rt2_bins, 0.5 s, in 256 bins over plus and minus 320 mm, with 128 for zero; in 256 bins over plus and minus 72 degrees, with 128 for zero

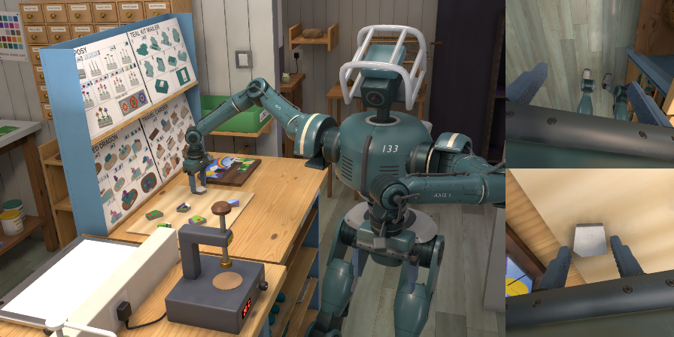R 80 -718 34, 0 0 -100, 100 7 0, 56. L 537 215 211, 0 0 -100, 0 -100 0, 110. Base. Camera 1457 554 886, -74 -54 -39, -57 82 -5

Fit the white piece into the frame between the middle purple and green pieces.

0 128 128 126 128 128 128 163 128 128 128 128 128 128 0 128 128 128
